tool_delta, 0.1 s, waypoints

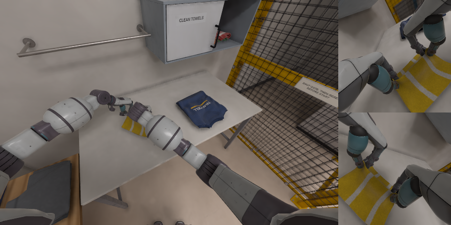R -158 671 535, 0 100 3, 17 -3 98, 3, tips 21 42 153, 28 66 155, 7 66 154. L -298 670 603, 2 100 2, -65 2 -76, 1, tips 21 -44 154, 29 -65 155, 5 -65 154. Base. Head 0 48. Camera 759, 0 74 67, 100 0 0

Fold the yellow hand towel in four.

R497497472501500501497t504533486i501476489m500491494 L502501472500500500499t504464485i499524489m501510495 B500500500 E500499
